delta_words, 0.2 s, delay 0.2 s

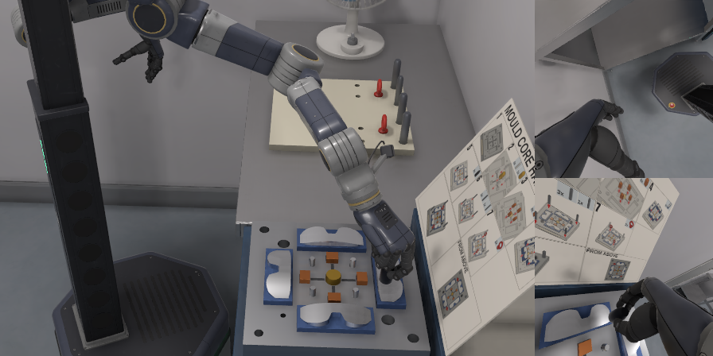R 229 946 952, -1 100 1, 74 1 -67, 15, tips 16 30 124, 24 61 126, 5 60 124, -10 43 56, -22 42 51. L -354 1024 1782, -67 73 -13, -65 -66 -37, 96, tips 15 12 123, 21 -106 124, 4 -106 125, -13 -107 122, -28 -104 102. Base. Camera 1087, 1 62 79, 100 -1 0

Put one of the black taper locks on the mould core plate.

R right 2 down 37 near 47 cw 5 close 15t503518494i497487495m501495498r500500500l500500500 L right 0 tipaway 0 B500500500
